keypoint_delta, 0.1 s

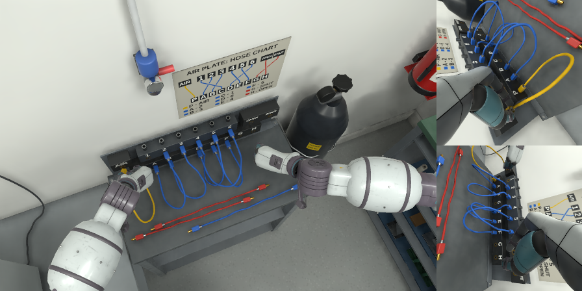R 195 1102 456, 13 80 58, -96 -5 29, 7, tips 21 38 154, 24 77 154, 9 54 92. L -277 1144 388, -60 68 41, -77 -35 -54, 0, tips 17 -44 152, 26 -72 155, 8 -55 79. Base. Camera 2059, 2 92 40, 100 -2 0

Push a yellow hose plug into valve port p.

R500501501495499501503500498t500500500m500501499 L498501505500498500500498500t511464484i505535483m500500500 B500500500
